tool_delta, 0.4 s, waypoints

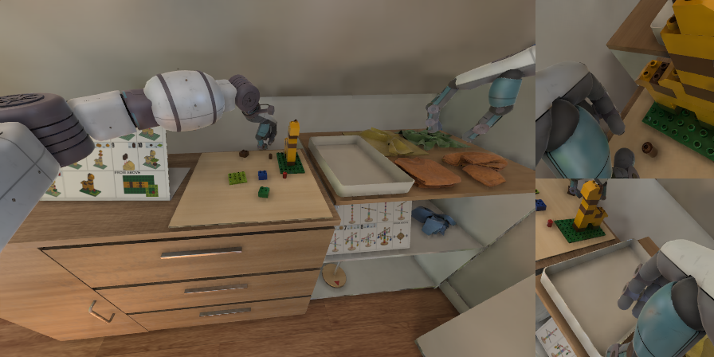R 443 159 415, 0 100 0, -54 0 84, 45, tips 21 25 153, 30 90 154, 6 90 154. L -4 338 686, -1 100 -2, -48 -2 -88, 9, tips 24 -37 134, 26 -79 135, 9 -54 92. Base. Camera 1249, 0 59 80, 100 0 0

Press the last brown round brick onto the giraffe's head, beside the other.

R500500500t500500500i500501500m500500500 L499500507501500497499t500500500i500500500m500500500 B500500500
